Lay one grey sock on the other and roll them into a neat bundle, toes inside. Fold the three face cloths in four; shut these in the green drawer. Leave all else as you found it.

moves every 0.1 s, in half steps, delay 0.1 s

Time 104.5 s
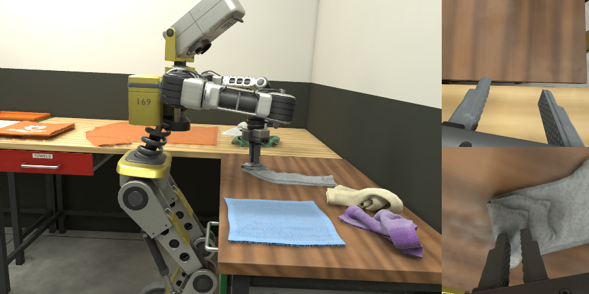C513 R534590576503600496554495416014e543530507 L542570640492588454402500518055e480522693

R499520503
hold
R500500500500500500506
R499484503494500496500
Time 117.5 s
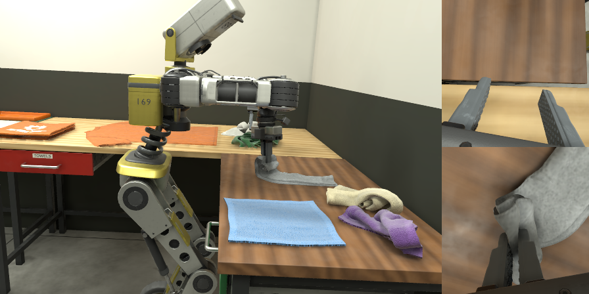C513 R544585562506600493564491424008e542520494 L542570640492588454402500518055e480522693

R514494486524486521500
R514498486523486522500
R512500487521486522500
R512502487521484522500
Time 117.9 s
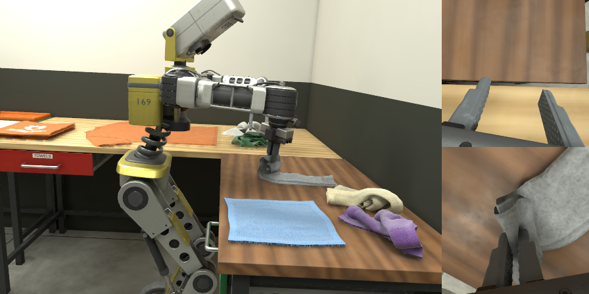C513 R548583558489599510571515431008e538524483 L542570640492588454402500518055e480522693

R511506490521484522500
R511508490519486525500
R511510490519486525500
R509510490519486525500
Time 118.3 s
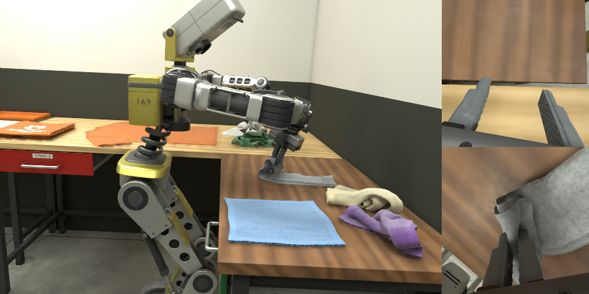C513 R550584556469592523573538444008e536529478 L542570640492588454402500518055e480522693

R507512491518488526500
R508512493518488526500
R507514495518488528500
R507514495516490528500
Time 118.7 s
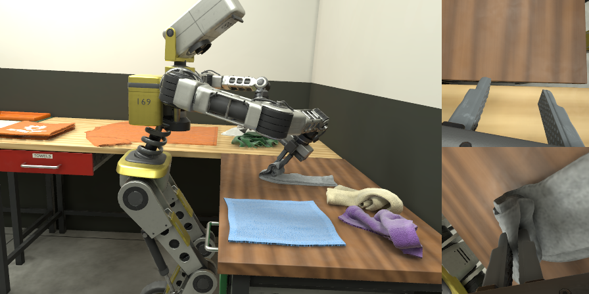C513 R552587554450581531568559457008e536536480 L542570640492588454402500518055e480522693

R505516496516490528500e509522537
R505514496514490527500
R504508499508494516500
hold
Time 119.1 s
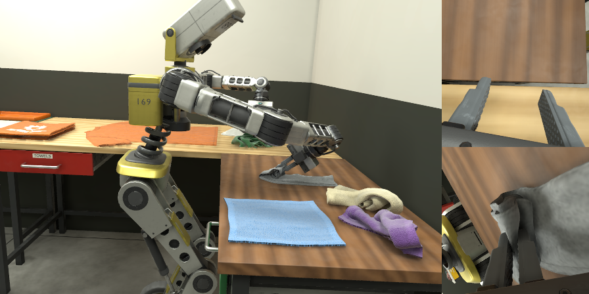C513 R554590553431563536556577471008e537541488 L542570640492588454402500518055e480522693

hold
hold
R498498501500500500510
R494494502500500500518
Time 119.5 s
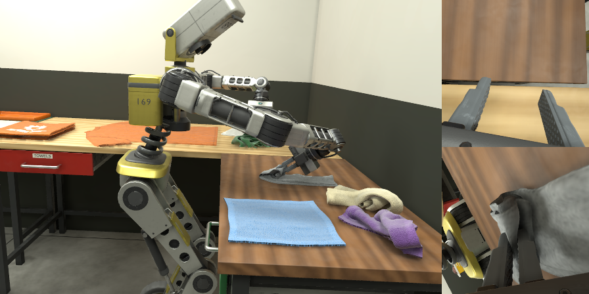C513 R554590553430562536555579472008e537542489 L542570640492588454402500518055e480522693

R494492502
R498492501
R509492495499500498500
R519492489499500496504
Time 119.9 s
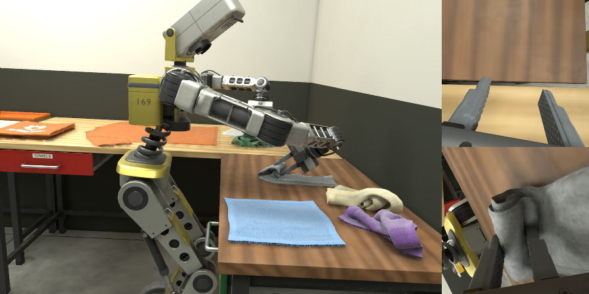C513 R553588553430562536555579472026e537542488 L542570640492588454402500518055e480522693

R525490487495500491500
R526486489493500486500
R520478491488500479500
R513470493486500473506
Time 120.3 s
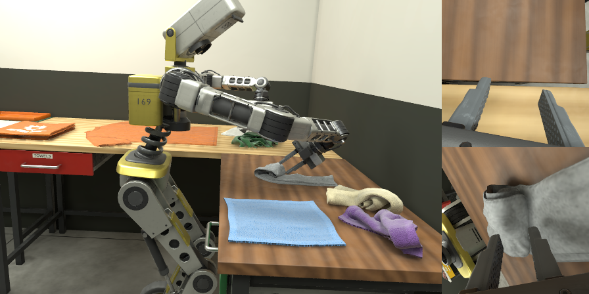C513 R558586551435569533561572469030e538538488 L542570640492588454402500518055e480522693

R502462499485500469500
R491460505482500468505
R482474509482500468500
R478490510485500469504e495468480
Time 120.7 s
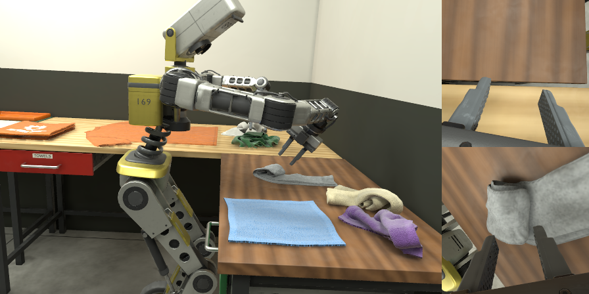C513 R558578551454586523576551461041e538530483 L542570640492588454402500518055e480522693

R476498511485500469500e498468488
R477498512482500468505
R477498512482500468500
R481496511486500471500
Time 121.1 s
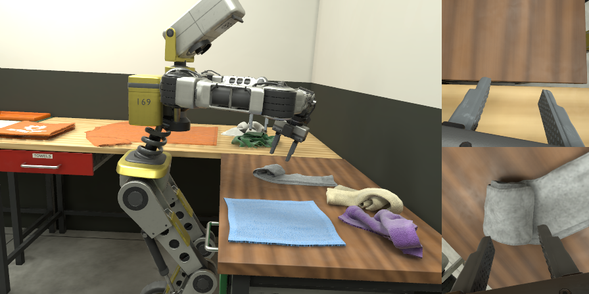C513 R553577554477597511586526456050e537523480 L542570640492588454402500518055e480522693

R487496507491500482500
hold
hold
hold
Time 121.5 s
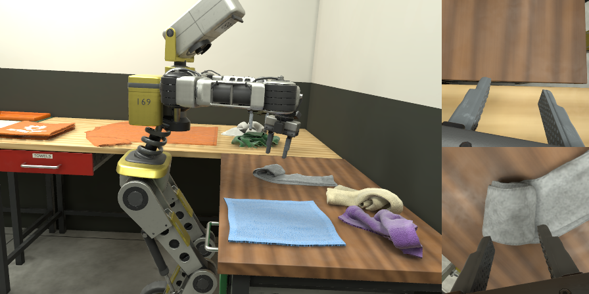C513 R551577555488599506588513455050e538520482 L542570640492588454402500518055e480522693

R494508508494512494500
R490512514488524485503
R489514517485528482500
R489514517486528484503
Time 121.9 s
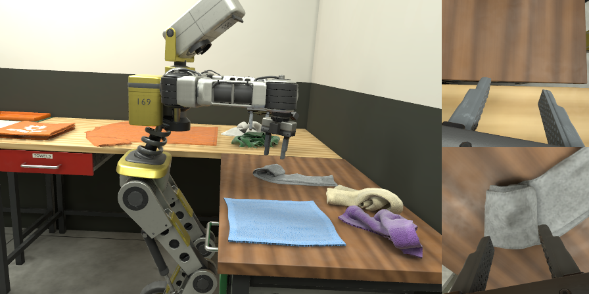C513 R549578557495600501583505444053e539519484 L542570640492588454402500518055e480522693

R487514517486528484500
R487512517485528482500
R487512517485528482500e510484547
R488514515488526483504
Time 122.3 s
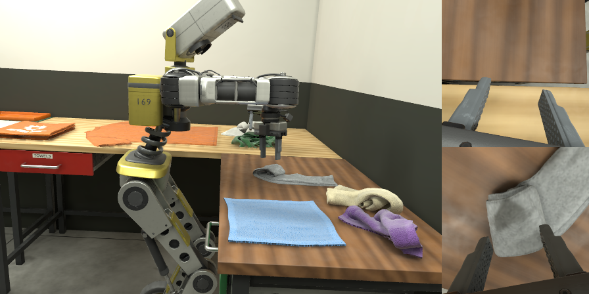C513 R546581560508599490569487428054e542517493 L542570640492588454402500518055e480522693

R493524509490518489500
R497536503494510494500
R500540500494504496500
R500534500
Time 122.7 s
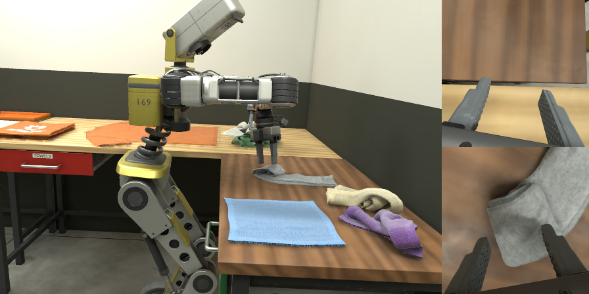C513 R545588562514597481558477422058e543518502 L542570640492588454402500518055e480522693

R500528500497500497500
R501522497497500497496
R503516497495498498500
R503510497494500496491
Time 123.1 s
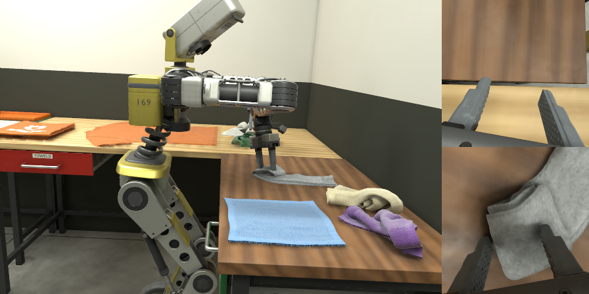C513 R545593562516596478558473423054e543521504 L542570640492588454402500518055e480522693

R504506494494500494500
R506502492492500494490
R506500492489500493500
R506500494488500491490
